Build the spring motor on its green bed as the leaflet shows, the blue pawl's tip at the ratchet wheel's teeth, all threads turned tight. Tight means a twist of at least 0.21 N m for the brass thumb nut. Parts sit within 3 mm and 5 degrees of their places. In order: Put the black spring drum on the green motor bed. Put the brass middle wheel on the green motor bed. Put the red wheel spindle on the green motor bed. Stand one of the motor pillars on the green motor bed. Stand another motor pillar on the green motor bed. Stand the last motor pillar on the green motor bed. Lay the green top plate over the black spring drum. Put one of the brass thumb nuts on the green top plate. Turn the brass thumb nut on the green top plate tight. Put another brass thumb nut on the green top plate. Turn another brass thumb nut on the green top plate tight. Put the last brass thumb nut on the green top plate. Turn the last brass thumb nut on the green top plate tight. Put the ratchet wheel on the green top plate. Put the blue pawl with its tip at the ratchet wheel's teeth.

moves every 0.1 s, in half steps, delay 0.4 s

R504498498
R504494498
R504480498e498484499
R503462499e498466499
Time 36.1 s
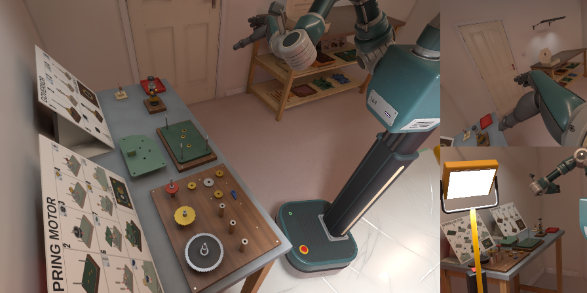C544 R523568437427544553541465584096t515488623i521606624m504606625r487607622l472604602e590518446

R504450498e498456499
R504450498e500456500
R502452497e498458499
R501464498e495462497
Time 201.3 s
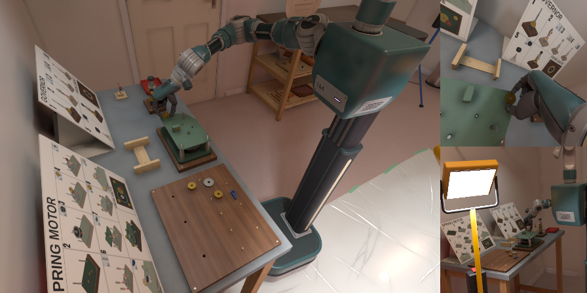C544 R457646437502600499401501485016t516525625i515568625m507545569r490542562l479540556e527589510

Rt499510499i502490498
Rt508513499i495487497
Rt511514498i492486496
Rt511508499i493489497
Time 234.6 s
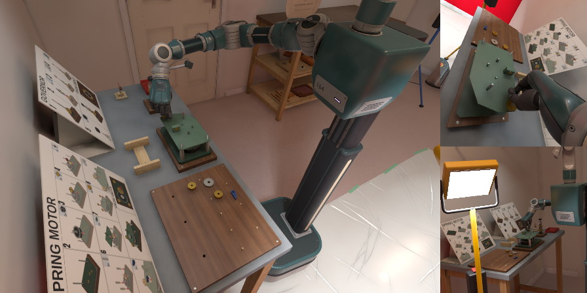C544 R459646433501600498507498400000t527558614i517551622m507546560r490544553l477543548e521592503

R500500500500500500500r500499503
Rt493490503m500500502
Rm500500502
R500500503t493492502
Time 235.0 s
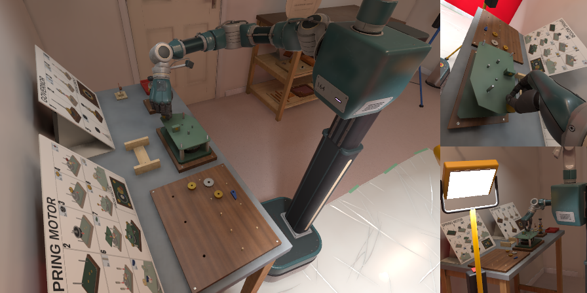C544 R460646433501600498508498400000t523545622i516557623m507545563r490543556l478542551e521592503

Rl501499501
Rt493490502i498503500m500500501r500500501
Rt493484503i497511501m500499503r500499503l501499502
Rt493477503i497519501m500499504r500498504l501498503
Rt493476503i497518501m500499504
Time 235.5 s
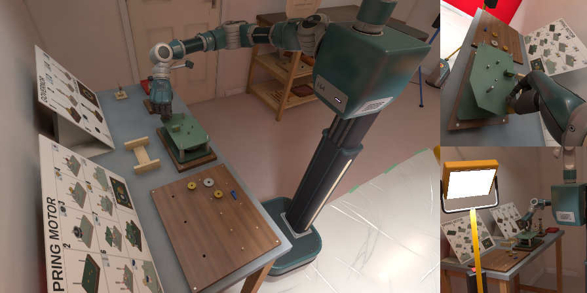C544 R460646432502600498508498400000t522542622i516557623m507544568r490542560l478541554e521592503

Rt492473503r500499503l500500502
Rt490471502i499504500m499501503r500500502l500500501
Rt489468502
Rt488466501i501499500r500501501l500500501
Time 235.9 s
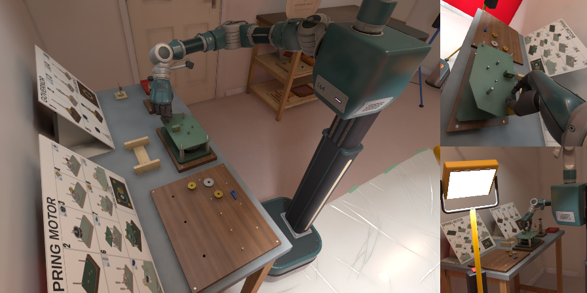C544 R461646431502600498508498400003t522539622i514571624m507543571r490540563l479539557e521592503

Rt486464501
Rt485468499
Rt491488499
Rt503512502i500499501
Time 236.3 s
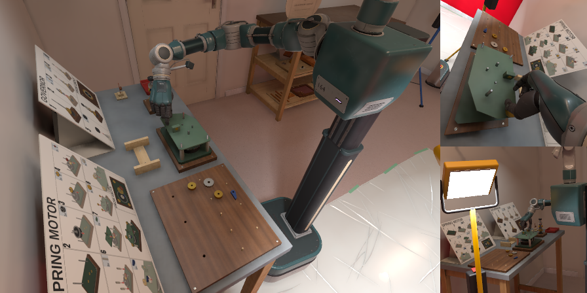C544 R461646431502600498508497400012t522534621i513578624m506544574r490540565l479538558e520593503

Rt507519502i500498500
Rt507517501i500498500
hold
Rt502506500
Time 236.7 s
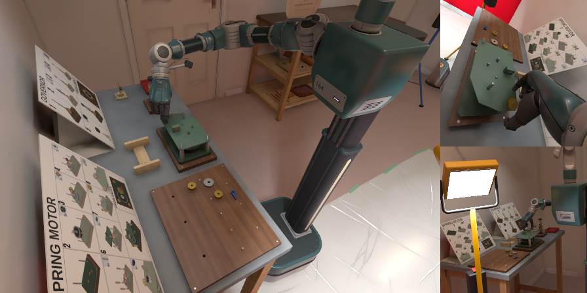C544 R459646434502600498507498400047t507499622i514578625m506544575r490540566l479539559e521592503

hold
Rt501500500i500503500
Rt500493500i500509500
Rt500486500i500514501
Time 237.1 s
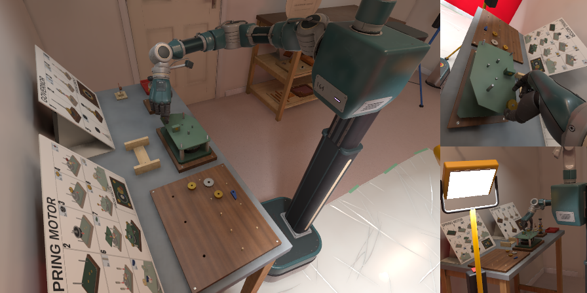C544 R460646433501600498508498400031t514515624i515576625m506544575r490540566l479539559e521592503

Rt500480499i500517500
Rt500482499i500516500
Rt500485498i501515498
hold
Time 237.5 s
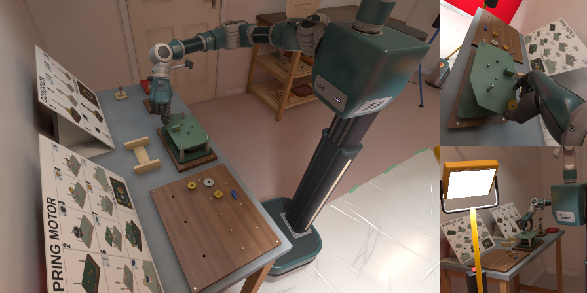C544 R460646433501600498508498400036t515512624i515582625m506544575r490540566l479539559e521592503

hold
hold
Ri500501500
hold
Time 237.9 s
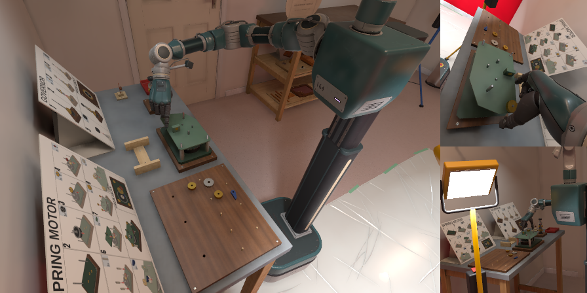C544 R460646433501600498508498400068t515490623i515602625m506544575r490540566l479539559e521592503

Rt500502501i500498501
R499500507501498501500t500512502i499488502
R494500517501494501500t500518502
R491500520503488503500t500515501i500489501
R494500511503480503500t500510500i500490500
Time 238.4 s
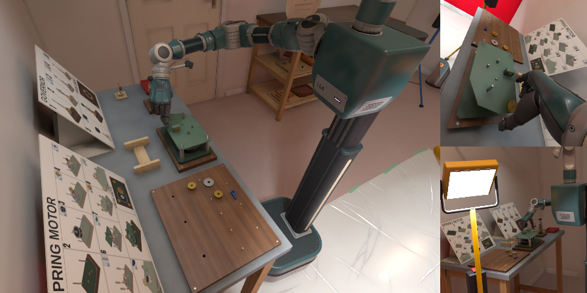C544 R460646433501600498508498400072t515488623i515606624m506544575r490540566l479539559e521592503

R497498506501474501500t500503500i500495500m500500499
R497498506501472501500t501520499i501478499m500500497r500500498l500501499
R497498508501472501500t500502500i500499500m500499500r500500501l500500501
R499498507501474501500t500503500i500497500r500500501l500500501
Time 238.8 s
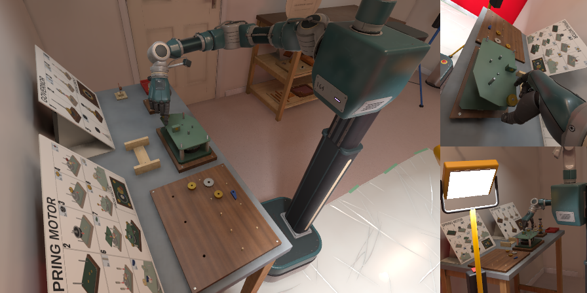C544 R458646436500600500514500401048t515505625i515593626m506544575r490540566l479539559e520592503

R500498506501480501500t500494500i500505500r500500501
R501498501501486501500t500496500i500502500
R501498501m500501500
R503498500500496500500
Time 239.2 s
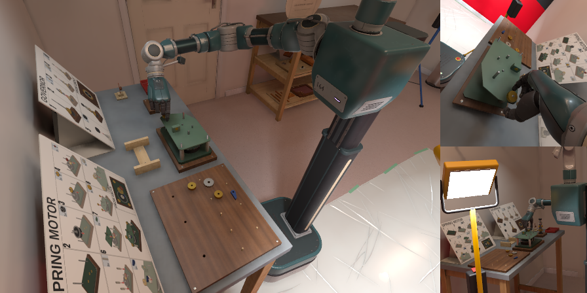C544 R457646438499600500534501406031t515515625i515580626m506543573r490540566l479539559e517593498

hold
hold
hold
hold
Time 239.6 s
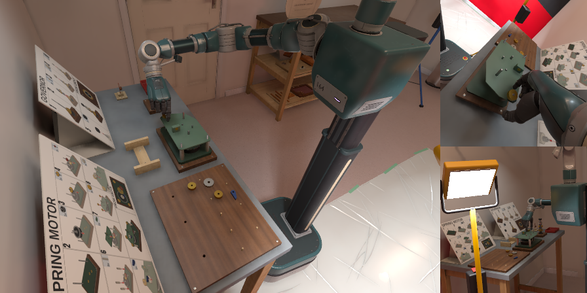C544 R456646439498600501542501409039t515510625i515584626m506543574r490540566l479539560e515593496

hold
R503498500
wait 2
Ri500502500
R506498494t500504500i500496500
R509498489i500491500
R509498486
R507498487t500503499i500496499
R507498490t500503499i500498499
Rt500503500
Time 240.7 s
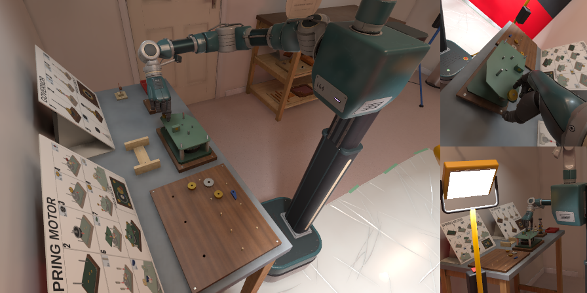C544 R457646439499600500542501409039t515510625i515585626m506544574r490540566l479539560e515593496

R503500497t500500501i500499500
Rt501509499i501489499m500500499r500500499l500500499
Rt500502500i500499500m501500500r499500500l501500500
Rt500510498i500492499m500500499r500500499l500500499
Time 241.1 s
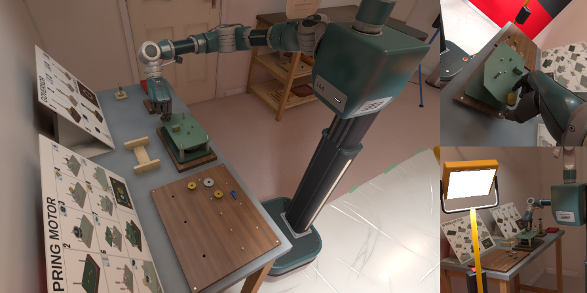C544 R458646436499600501542501409031t515514624i515576625m506544574r490540566l479539560e515594496

Rt499501500i499500500m500500501r500500501l501500500
Rt500503500i500497500
Rt500502501i500498501
hold
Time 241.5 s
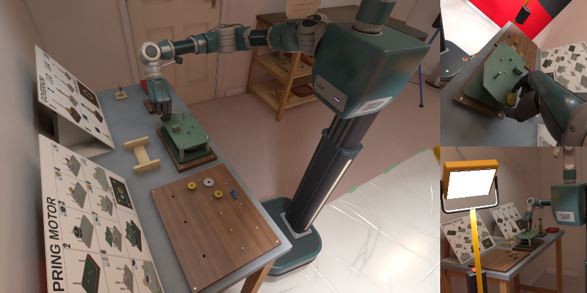C544 R458646436499600500542501409021t516520624i516570625m506544574r490540566l479539559e515594495

Rt500504500i500497500
Rt500505500i500495500
Rt500502500i500495500
Rt500499500
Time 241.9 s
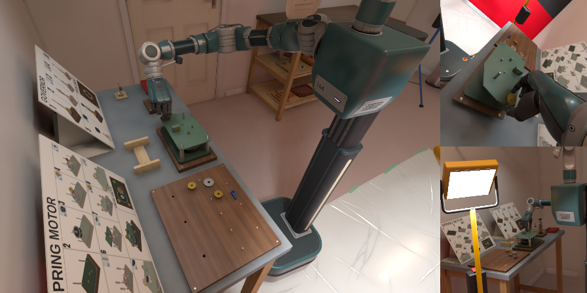C544 R458646436499600500542501409018t515523624i515569625m506544574r490540566l479539559e515594495

Rt501509498i501492498m500500499r500500499
Rt503528491i504475490m500500497r500500497l500500498
Rt505543480i507462479l500500497
Rt505545477i508460476m500500497r500500497
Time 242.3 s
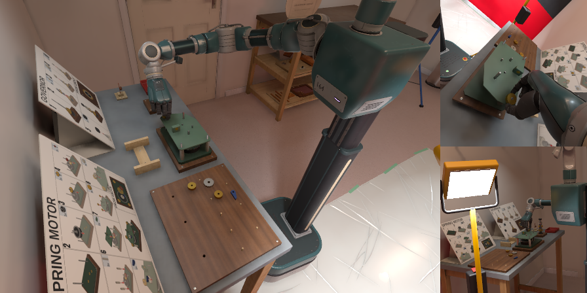C544 R458646436499600500542501409014t515526625i515566626m506544574r490540567l479539559e515594495

Rt506546476i509458475m500500497r500500497l501500497
Rm500500497r500500497
Rm500500497r500500497l501501498
Rt506544477m500500497r500500497l500500498
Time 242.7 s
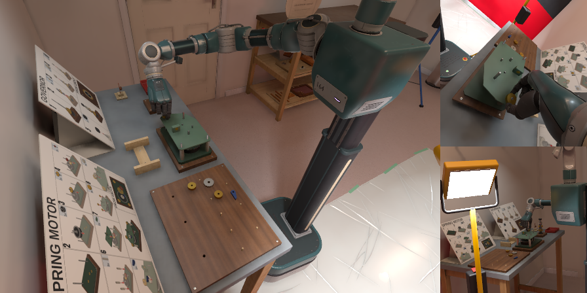C544 R458646436499600500542501409010t515528624i516563625m506544572r490540564l479539557e515594495

hold
Rm500500497r500501497l500500498
hold
Rm500500497l500501499
hold
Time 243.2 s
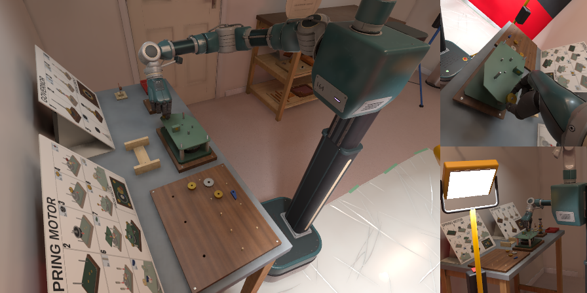C544 R458646436499600500542501409010t515529624i515564625m506544568r490540560l479539554e515594495

Rm500501498r499501499l500501499
hold
hold
Rr500501499l500501499
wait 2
R503498497501502501500
R503498497501504501500
R503498497500508500500
R503498497500514500500
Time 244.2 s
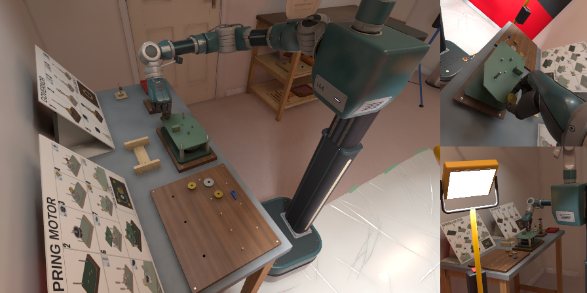C544 R458646436499600500542501409011t515529624i515564625m506545563r490542556l478541551e515594495

R503498497500520500500
R503498497500524500500
R503498497500528500500
R503498497500530503500e515490524
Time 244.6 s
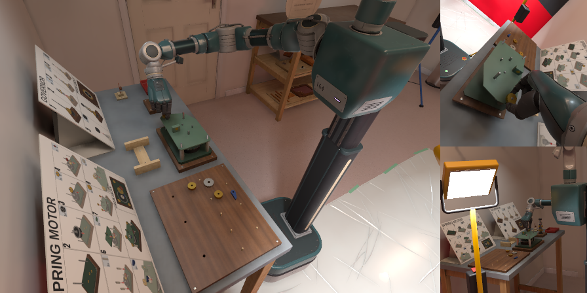C544 R458646436499600501540501408011t514529624i515564625m506545563r490542556l478541551e516594496

R501496496500530503500t512544476r500501500
R500496497499530501500
R500498497500530500500
R500496497501530501500t516545477i508459476
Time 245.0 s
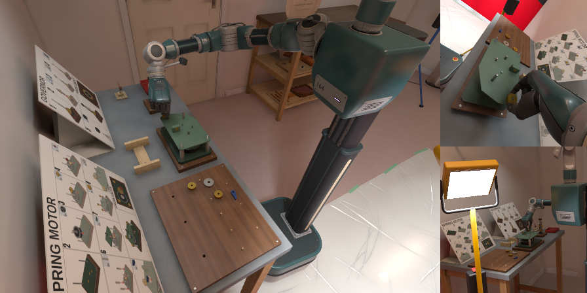C544 R458646436500600501524501403010t511529624i516563625m506545563r490542556l478541551e518593500

R500496497500526503500
R499496499499518501500t519545476
R499496499499514501500
R499496499501512501500t521545476
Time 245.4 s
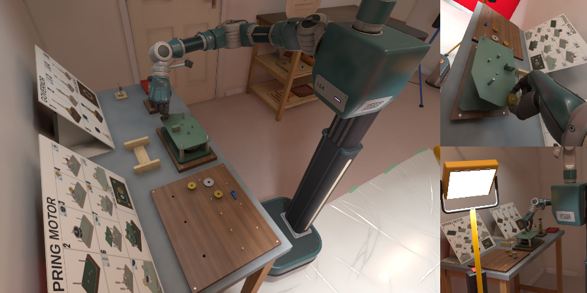C544 R458646436500600501504501400010t507529623i517563625m506545563r490543556l478541551e521592504

R499496499501512501500t522545476
R501498499500498500500
Rt523546475i507461477
hold
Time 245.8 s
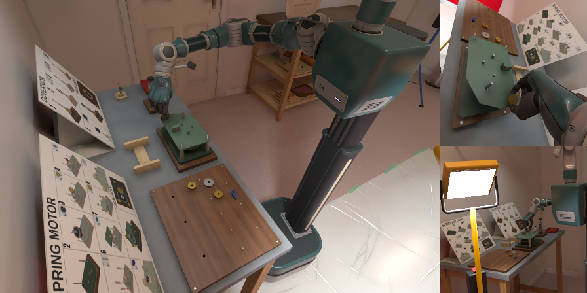C544 R458646436500600501491501400009t505529623i517562625m506545563r490543556l478541551e523591506

hold
R504498499t523546474
Rt518537484i504468484
Rt507513497i500488496
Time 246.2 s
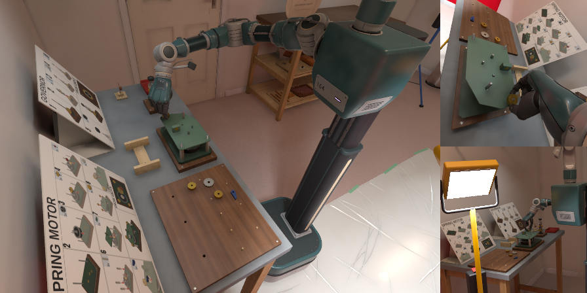C544 R458646436500600501491501400010t506529623i517562625m506545563r490543556l478541551e523591506

Rt494500499i500501500
Rt493499499i500502500
Rt495499499i501502500
Rt497499499i501502500
Rt500495499i500506500m500500502r500499501l500499501
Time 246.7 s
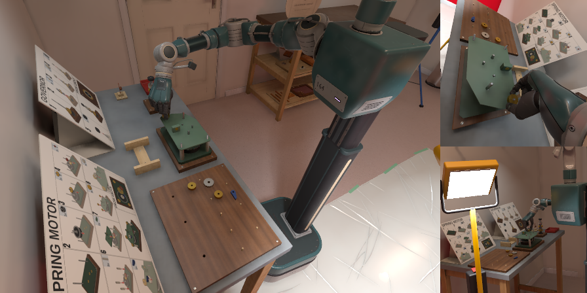C544 R459646436500600501491501400010t513528624i517562625m506545563r490543556l478541551e524591507

Rt504489500i499514500m500499505r500500503
Rt506492501i498512501m500498507r500498506l500499504
Rt506496501i498506500m500499508r500499503l501499504
Rt504501501i499499500r500497504l501499506
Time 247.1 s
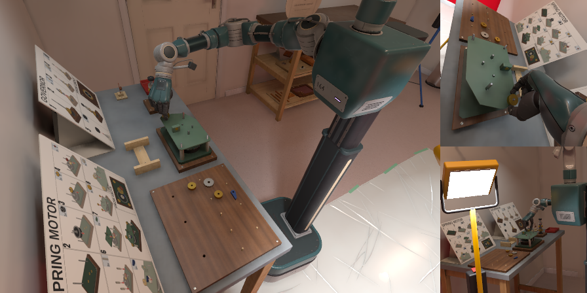C544 R459646436500600501490501401015t507525623i517565625m506545563r490543556l478541551e524591507

Ri499498500m500500504r500498504
Rl500500504
Rl500500502
Rt501500500r500501501
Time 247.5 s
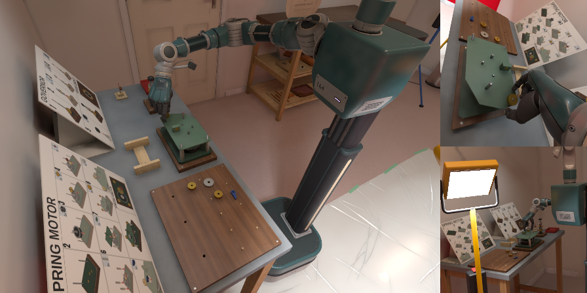C544 R458646436500600501490501401029t512516624i516577625m506543570r490541561l478540554e524591507

Rr500501501
R501488499
R501474499r500500501
R503460497
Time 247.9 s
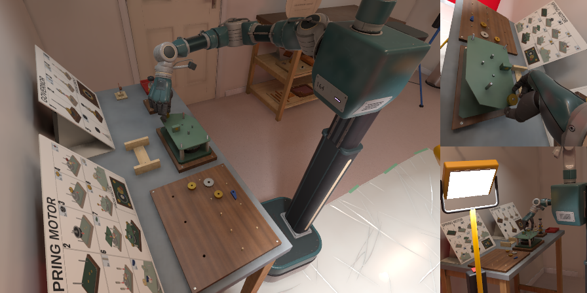C544 R458646436500600501490501401026t514518624i515576625m506543574r490539565l478539559e524591507

R504454496
R511454483499496504500
R520462463496492510500
R529474444496486516500
R533484434494484517500
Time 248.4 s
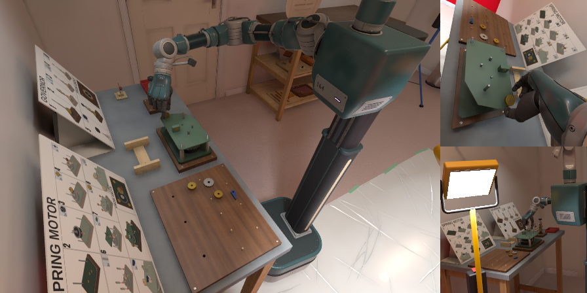C544 R458642436500600501490501401026t515518624i515576625m506543574r490540566l478539559e524590507

R533492434496484516500
R531498438496486513500
R536500428496484513500e486512480
R543500415497480511500e478510472
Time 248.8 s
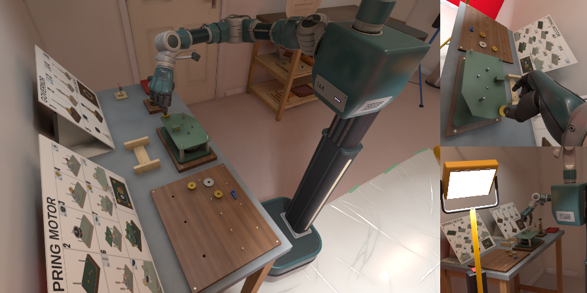C544 R461635431495600499494499400026t515518624i515576625m506543574r490540566l478539559e523588507

R546498404499478507500e469516457
R546498398501478501500
R544500397503478494500
R544502397507480487500
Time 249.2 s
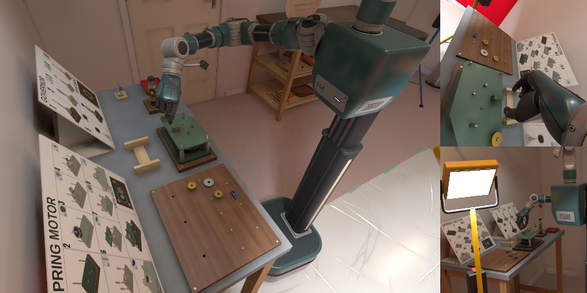C544 R468633415484598495507496400026t515518624i515576625m506543574r490540566l478539559e521591504

R544514400510482484500
R541530405510482484500
R534556421507484487500
R529576438506488489500
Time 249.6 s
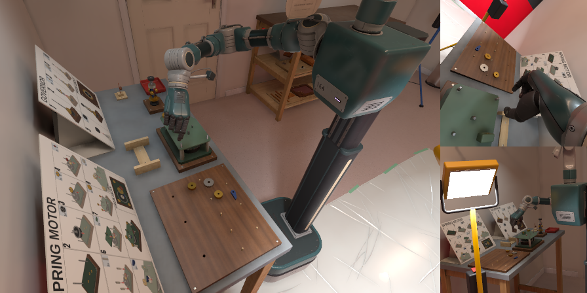C544 R477633394483598492523496403026t515518624i515576625m506543574r490540566l478539559e513595492

R520580458506492492500
R516570470503494494500e503524463
R510552482
R507532490500498500500
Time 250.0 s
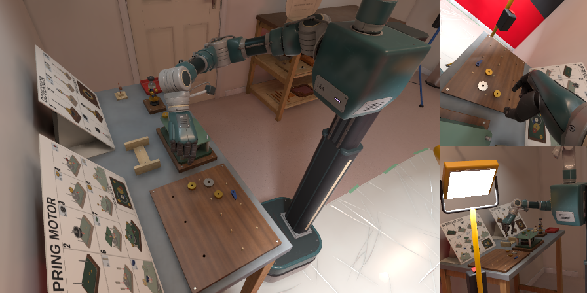C544 R485640374495600498536500407026t515518624i515576625m506543574r490540566l478539559e506600472

R504516496
hold
hold
hold
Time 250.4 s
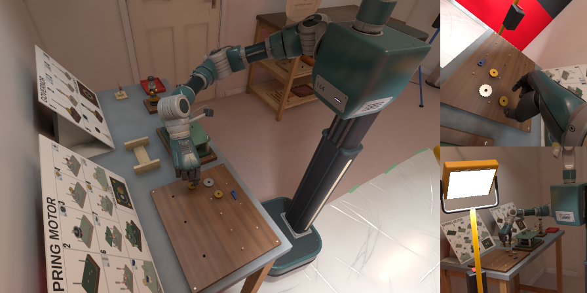C544 R488655368500600500540500408026t515518624i515576625m506543574r490540566l478539559e507606463

R501510499
R501520499
R503528497
R501530499
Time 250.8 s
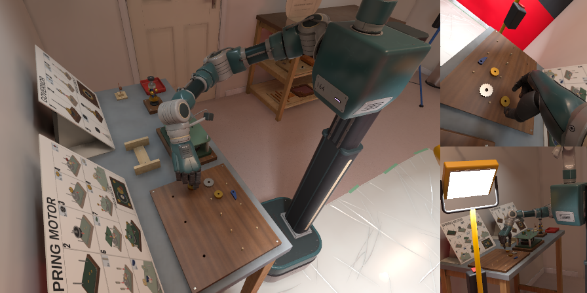C544 R488657367500600500541500409026t515518624i515576625m506543574r490540566l478539559e507607463

R503526500
R503520500
R501512499500500500500
R501506499
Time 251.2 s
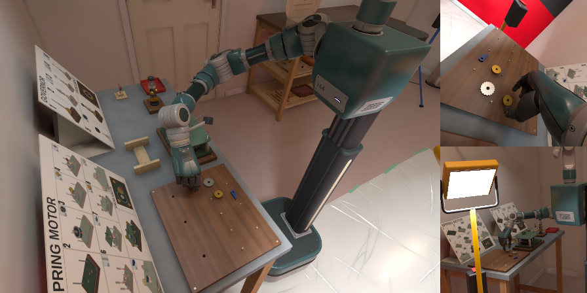C544 R488662367500600500540500409026t515518624i515576625m506543574r490540566l478539559e508608462

hold
hold
hold
R503496500t500505500i500495500
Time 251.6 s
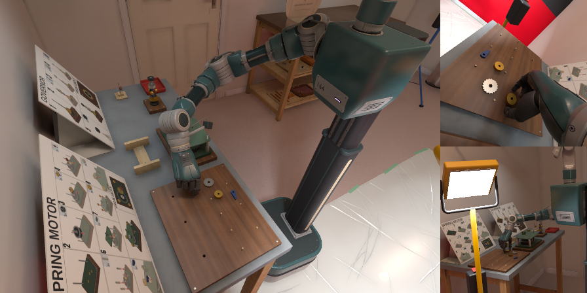C544 R488666367500600500540500409026t515518624i515576625m506543574r490540566l478539559e509610461

hold
Rt500505500i500495500
Rt500504500i500495500
Rt500504500i500495500
Rt500504500i500495500
Rt500505500i500494500
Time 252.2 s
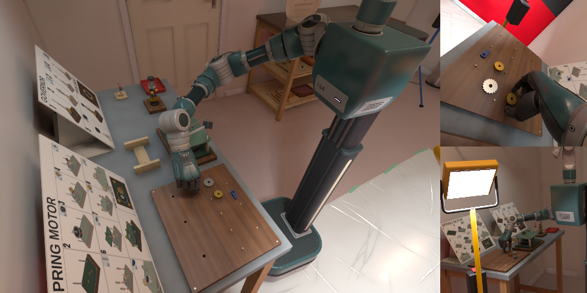C544 R488666367500600500541500409022t515521624i515572625m506543574r490540566l478539559e509610462

R504498499t500499500i500494500
Rt500503499i500497499
Rt500508498i501493498m500500499r500500498l500500499
Rt501515496i502490496m500500497r500500497l501500497
